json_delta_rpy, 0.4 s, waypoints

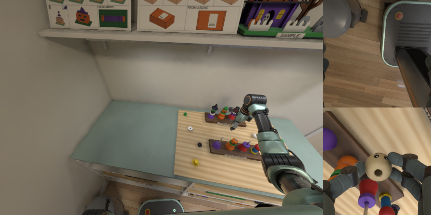R 523 -510 959, 0 0 -100, 67 -74 0, 26, tips 0 -22 145, 12 21 146, -12 21 146. L 125 249 761, 0 0 -100, -1 -100 0, 126, tips 0 75 145, 12 -74 147, -12 -74 147. Base. Camera 133 -6 1569, 70 -4 -71, -5 -100 0

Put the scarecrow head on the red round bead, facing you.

{"right": {"position": {"x": -32.1, "y": -38.3, "z": 10.0}, "rotation": {"roll": 0.6, "pitch": -0.1, "yaw": 40.3}, "grip": 0.09, "thumb": {"thumb_x": 0.0, "thumb_y": 14.0, "thumb_z": -5.0}, "index": {"index_x": 0.0, "index_y": -10.0, "index_z": -3.0}, "middle": {"middle_x": 0.0, "middle_y": -12.0, "middle_z": -4.0}}, "left": {"position": {"x": 0.0, "y": 0.0, "z": 0.2}, "rotation": {"roll": -0.1, "pitch": 0.0, "yaw": 0.5}}, "base": {"forward": -0.1, "left": -0.1, "turn_left": 0.0}}
